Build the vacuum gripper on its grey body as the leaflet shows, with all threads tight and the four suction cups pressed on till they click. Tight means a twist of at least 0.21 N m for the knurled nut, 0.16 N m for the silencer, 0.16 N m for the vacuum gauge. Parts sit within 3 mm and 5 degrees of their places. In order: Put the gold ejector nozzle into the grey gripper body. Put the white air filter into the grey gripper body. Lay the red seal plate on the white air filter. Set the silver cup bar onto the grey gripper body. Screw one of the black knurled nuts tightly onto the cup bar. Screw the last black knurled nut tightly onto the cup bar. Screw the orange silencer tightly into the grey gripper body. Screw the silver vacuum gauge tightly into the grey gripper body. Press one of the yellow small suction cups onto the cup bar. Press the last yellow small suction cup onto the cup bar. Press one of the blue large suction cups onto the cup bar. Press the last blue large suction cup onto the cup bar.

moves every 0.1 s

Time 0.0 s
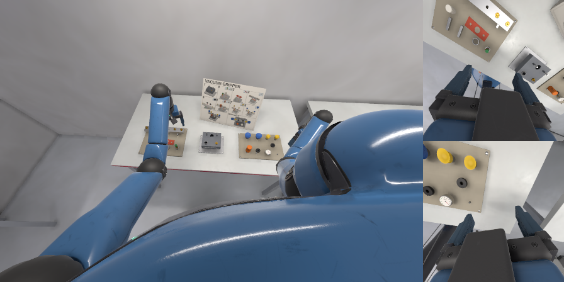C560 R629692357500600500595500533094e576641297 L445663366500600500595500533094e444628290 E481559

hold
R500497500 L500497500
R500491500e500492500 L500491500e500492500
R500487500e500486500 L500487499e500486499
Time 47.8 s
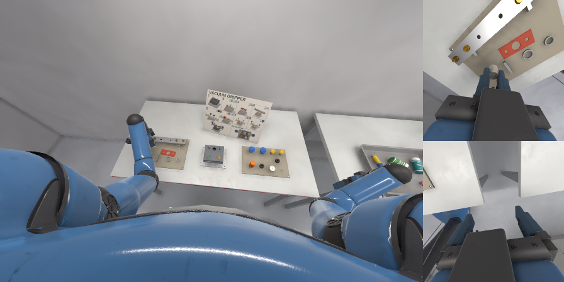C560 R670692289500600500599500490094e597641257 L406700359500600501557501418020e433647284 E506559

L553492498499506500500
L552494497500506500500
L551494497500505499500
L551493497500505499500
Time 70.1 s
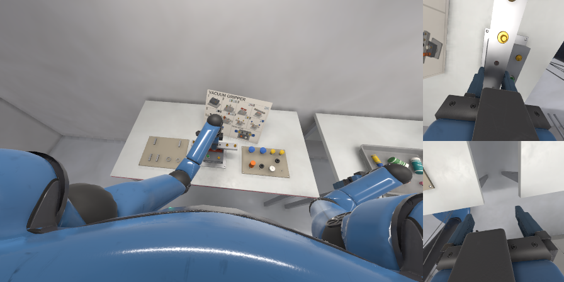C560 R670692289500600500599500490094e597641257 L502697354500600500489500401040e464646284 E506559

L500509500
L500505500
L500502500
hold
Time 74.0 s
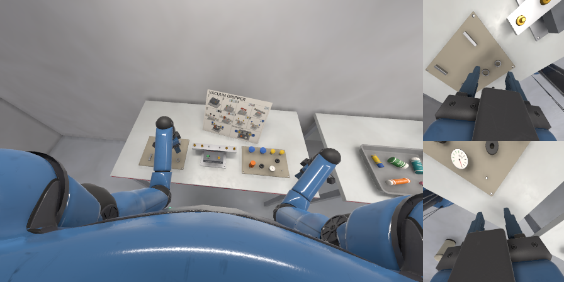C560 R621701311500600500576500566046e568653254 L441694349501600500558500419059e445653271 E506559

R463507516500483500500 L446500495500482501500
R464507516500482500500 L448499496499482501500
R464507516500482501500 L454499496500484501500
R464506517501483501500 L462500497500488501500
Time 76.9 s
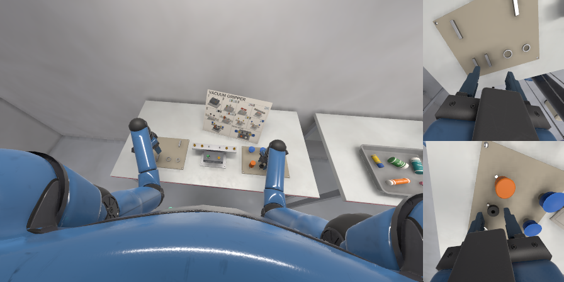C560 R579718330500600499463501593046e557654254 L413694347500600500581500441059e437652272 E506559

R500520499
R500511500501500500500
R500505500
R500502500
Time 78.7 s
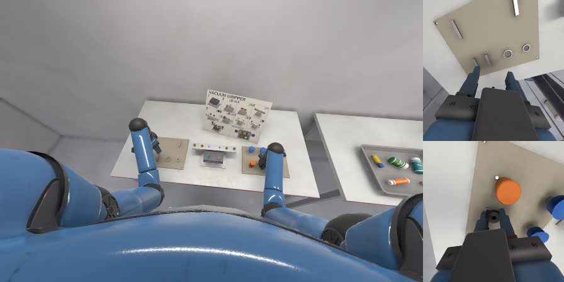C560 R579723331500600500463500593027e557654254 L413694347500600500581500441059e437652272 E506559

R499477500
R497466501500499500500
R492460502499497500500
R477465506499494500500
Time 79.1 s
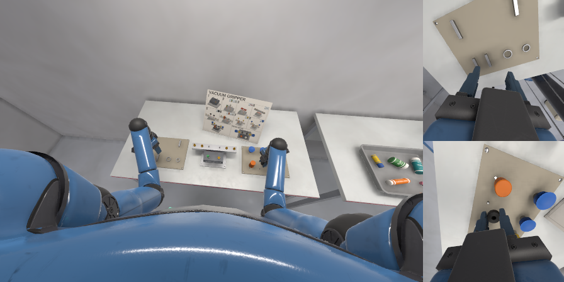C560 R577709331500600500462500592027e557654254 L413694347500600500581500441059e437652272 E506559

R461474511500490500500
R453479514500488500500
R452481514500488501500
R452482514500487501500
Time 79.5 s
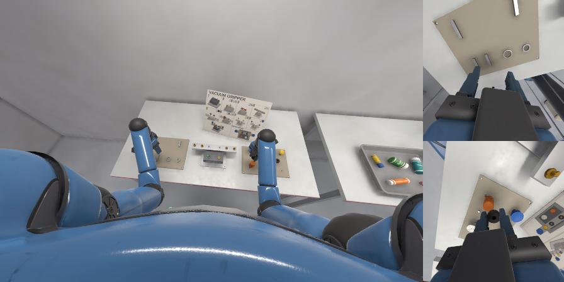C560 R559699336500600500447500585027e554653257 L413694347500600500581500441059e438652272 E506559

R452483514500487501500
R452486514500487500500
R451490514500487500500
R450494515500487501500
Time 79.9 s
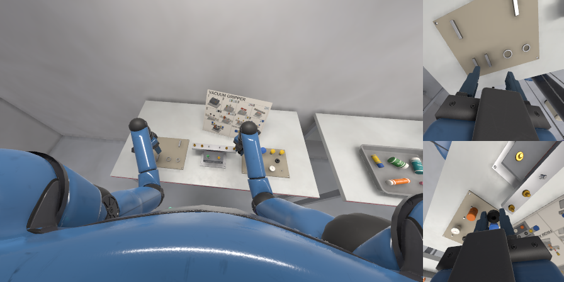C560 R537693342501600500431501573027e548651265 L413694347500600500581500441059e437652272 E506559

R449497515500487501500
R449499514500486501500
R450500514500486500500
R450499514500487500500
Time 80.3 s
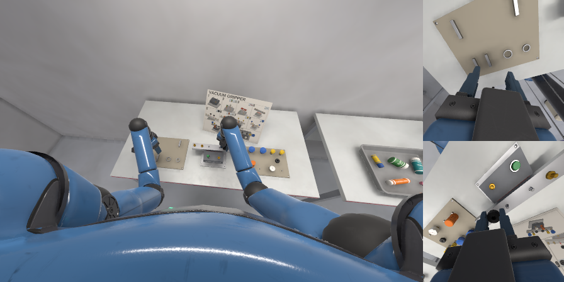C560 R515692349501600499418501557027e540647274 L413694347500600500581500441059e438652272 E506559

R451499514501488501500
R458500512501489501500
R467501510500491501500
R479503506500494501500
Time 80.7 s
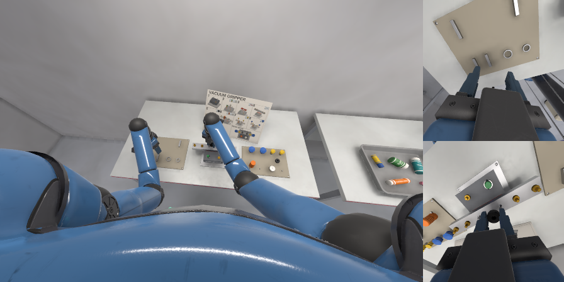C560 R496693354500600500409500542027e531640282 L413694347500600500581500441059e438652272 E506559

R491504502
R497503501
R499501500500500500500
hold
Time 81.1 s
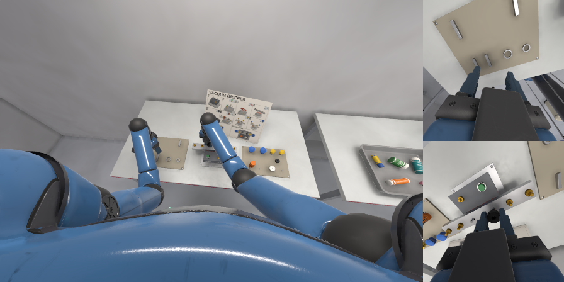C560 R493694355500600500408500540027e529639284 L413694347500600500581500441059e437652272 E506559

hold
R500500500
hold
hold
hold
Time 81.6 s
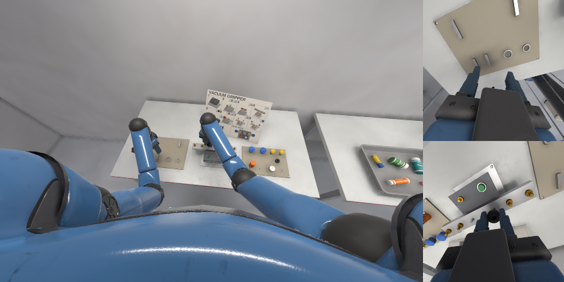C560 R494694355500600500408500540027e529639284 L413694347500600500581500441059e438652272 E506559

R501504500
R501509501
R500509501
R500507500
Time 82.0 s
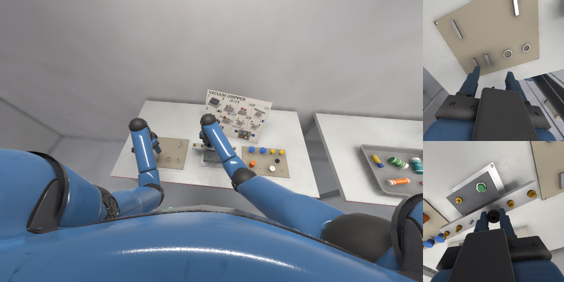C560 R494697355500600499408500540027e529639284 L413694347500600500581500441059e437652272 E506559

R500507500
R500508500
R500504500
hold
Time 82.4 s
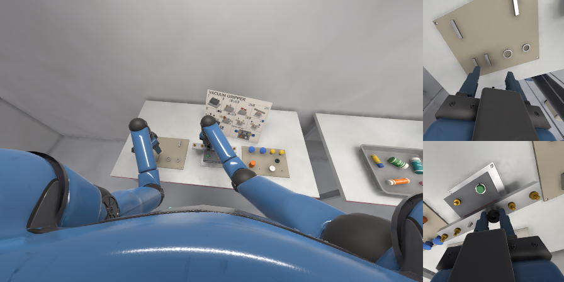C560 R494699355500600500408500540027e529639284 L413694347500600500581500441059e437652273 E506559

hold
R500501501500522500500
R500501501500544500500
R500501501500553500500
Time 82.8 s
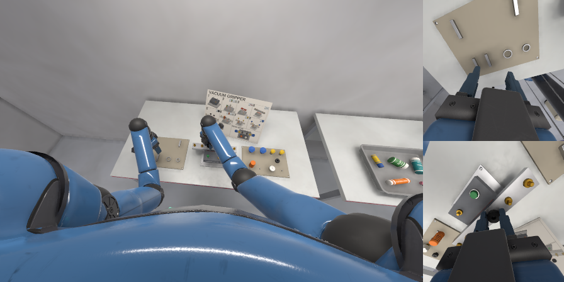C560 R494699356500600500433500574027e529639284 L413694347500600500581500441059e437652273 E506559

R500501501500554500500
R500501501500554500500
R500501501500553500500
R500501501500553499500
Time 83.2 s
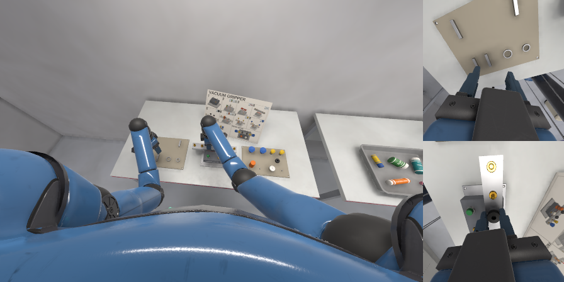C560 R494699356500600500507500600027e529639284 L413694347500600500581500441059e437652273 E506559

R500501501500554500500
R500501501500554500500
R500501501500553500500
R500501501500554500500
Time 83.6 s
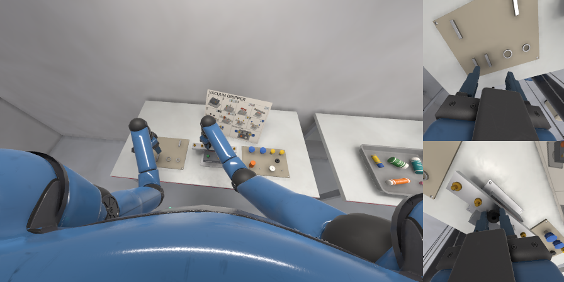C560 R494699356500600500577500564027e529639284 L413694347500600500581500441059e437652273 E506559

R500501501500554500500
R500501501500553500500
R500502501500553500500
R501501501500554500500
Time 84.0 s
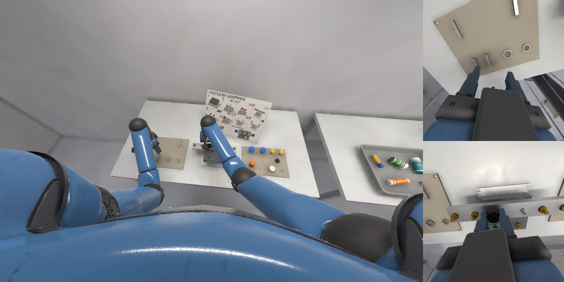C560 R494699356500600500600500499027e529639284 L413694347500600500581500441059e437652273 E506559

R501501501500554500500
R500501501500553500500
R500501500500553500500
R500501500501554500500
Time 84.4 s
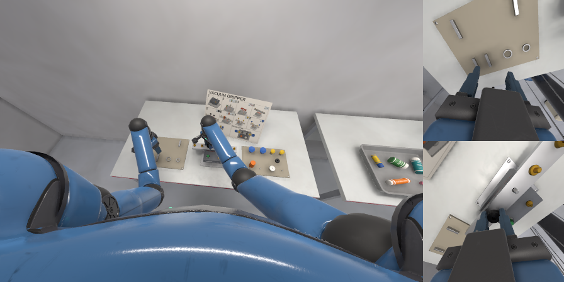C560 R494699356500600500561500421027e529639284 L413694347500600500581500441059e437652272 E506559

R500501500500554500500
R500501500500553500500
R500501500500553500500
R500501500500553500500
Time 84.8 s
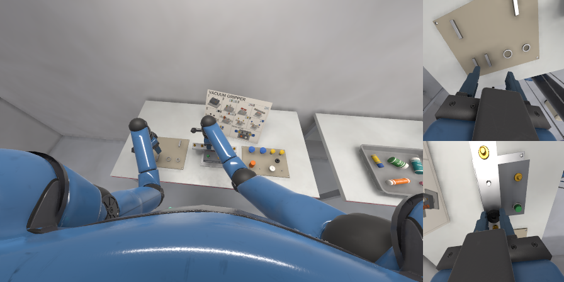C560 R494700356500600500485500401027e529639284 L413694347500600500581500441059e437652273 E506559

R500502500500554500500
R500501500500554500500
R500501500500550500500
R500501501500531500500
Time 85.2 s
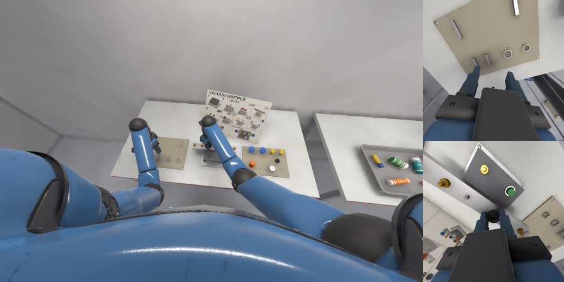C560 R494700355500600500422500437027e529639284 L413694347500600500581500441059e437652272 E506559

R500501501500511500500
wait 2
R500501501500500500510
R500501501500500500508
hold
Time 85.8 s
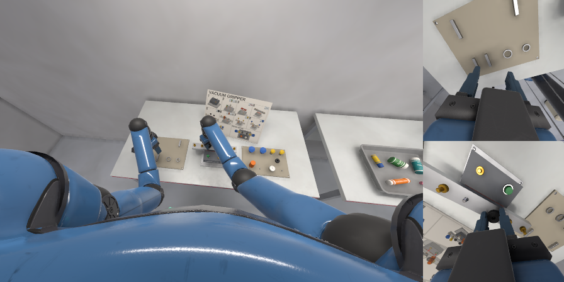C560 R494700356500600500419500441027e529639284 L413694347500600500581500441059e437652273 E506559

hold
hold
hold
R500500499500496500500
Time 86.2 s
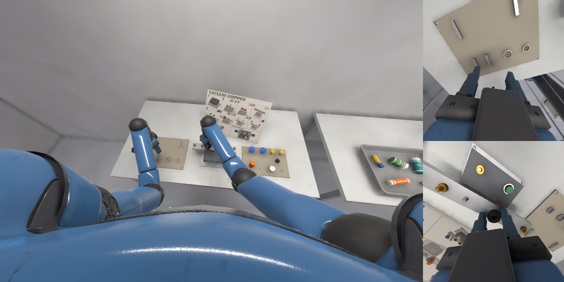C560 R494700355500600500420500440035e529639284 L413694347500600500581500441059e437652272 E506559

R500500499500476500500
R500499499500456500500
R500499500500447500500
R500500500500445500500
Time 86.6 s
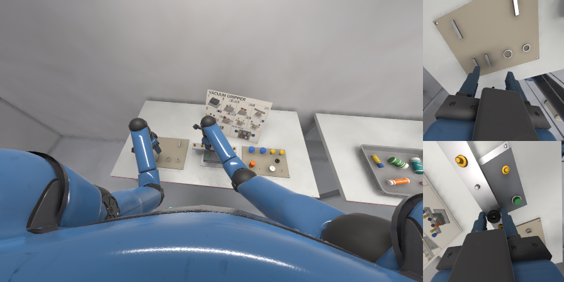C560 R494700356500600500473500404035e529639284 L413694347500600500581500441059e437652272 E506559

R500500500500445500500
R500500500500445500500
R500500500500445500500
R500499500500445500500
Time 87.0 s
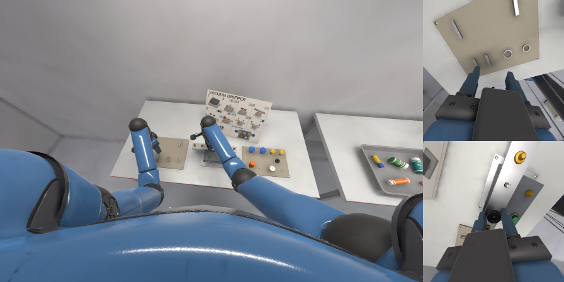C560 R494700355500600500553500415035e529639284 L413694347500600500581500441059e437652272 E506559

R500499499500445500500
R500500499500445500500
R500500500500445500500
R500499500500445500500
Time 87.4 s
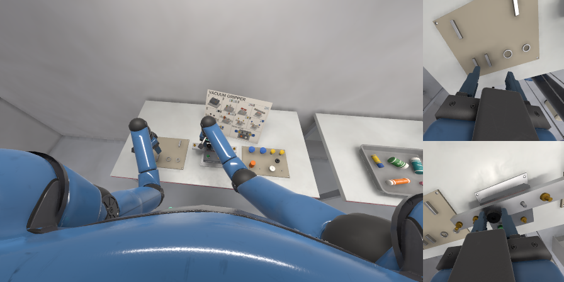C560 R494700355500600500598500483035e529639283 L413694347500600500581500441059e437652272 E506559

R500499500500445500500
R500500500500445500500
R500500500500445500500
R500500500500445500500
